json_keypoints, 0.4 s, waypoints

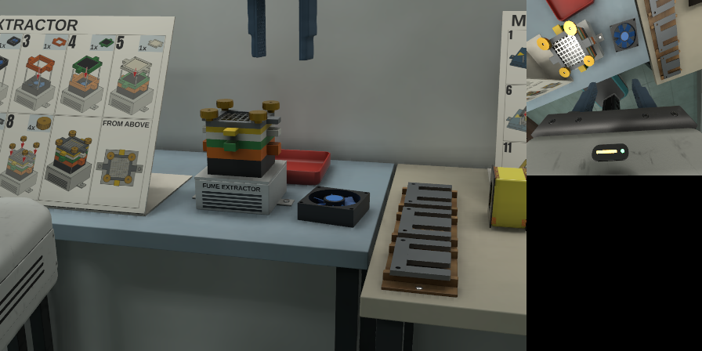R 324 -371 1036, -1 -1 -100, -51 -86 1, 60. Base. Camera -553 -398 1141, 95 6 -30, 6 -100 -1
{"arm": {"points": [325.3, -370.5, 1156.3, 344.6, -336.6, 1035.9, 304.0, -405.6, 1036.6]}, "base": [0.0, 0.0, 0.000]}

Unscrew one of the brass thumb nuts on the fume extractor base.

{"arm": {"points": [410.9, -339.3, 1145.4, 441.7, -313.8, 1025.4, 380.3, -365.1, 1025.4]}, "base": [0.6, 0.0, 0.000]}
